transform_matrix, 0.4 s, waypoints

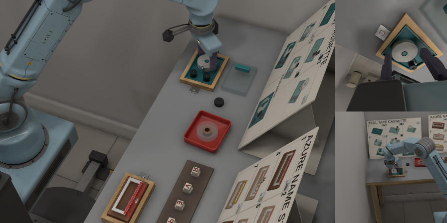R 452 -387 36, 1 -1 -100, -64 -77 0, 58. Camera -553 -801 1146, 55 29 -78, 41 -91 -6
matrix: 0.766 -0.643 0.006 0.452 -0.643 -0.766 -0.008 -0.387 0.010 0.002 -1.000 0.036; gripper: 0.058

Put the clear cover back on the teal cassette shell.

matrix: 0.545 -0.838 0.004 0.453 -0.838 -0.545 -0.010 -0.426 0.011 0.003 -1.000 0.068; gripper: 0.025
